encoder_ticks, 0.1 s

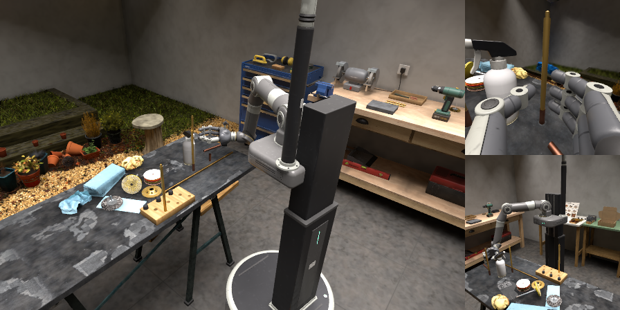R joints 24 83 1 81 -44 -103 139, 727 5 125, 62 78 0, 78 -62 -1, 23, tips 0 -24 176, 30 23 179, 0 22 178, -30 23 178. Torso joints 895. Base. Camera -718 991 1024, 66 -56 -51, -64 -77 3
2319,2992,2057,2965,1549,875,3625,23,0,-24,176,30,23,179,0,22,178,-30,23,178,895,0,0,2048

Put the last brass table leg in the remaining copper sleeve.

2314,2976,2046,3030,1555,838,3596,27,0,-26,176,30,25,179,0,24,178,-30,24,178,897,0,0,2048
